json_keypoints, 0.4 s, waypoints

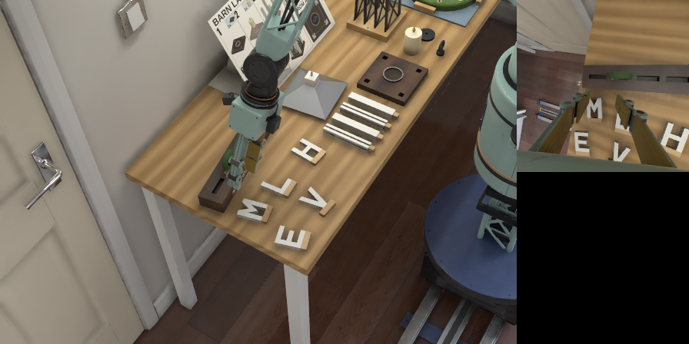R 557 589 874, 11 26 -96, 7 -96 -26, 66. Base. Camera -193 1442 2334, 39 -47 -79, -83 -56 -7
{"arm": {"points": [543.7, 557.3, 988.7, 553.7, 630.4, 884.6, 559.5, 547.0, 862.5]}, "base": [0.0, 0.0, 0.000]}

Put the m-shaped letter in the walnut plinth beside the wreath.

{"arm": {"points": [575.6, 603.8, 980.6, 533.5, 665.5, 877.1, 542.4, 581.3, 859.5]}, "base": [0.0, 0.1, 0.000]}
